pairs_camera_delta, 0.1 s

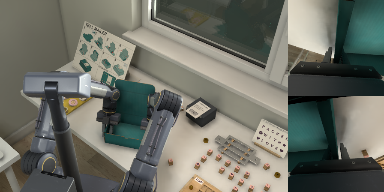R 32 234 1721, -10 94 31, 96 17 -20, 24. L -186 197 1763, -11 94 32, 96 18 -20, 24. Base. Camera 1343, 0 -75 -66

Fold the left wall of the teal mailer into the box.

R: position x=-1 y=+0 z=-2 rotation rx=-0.1 ry=-0.4 rz=+0.4 grip=+4 | L: position x=-1 y=-1 z=-1 rotation rx=-0.1 ry=+0.0 rz=+0.0 grip=+4 | base forward=+0 left=+0 turn_left=+0.0
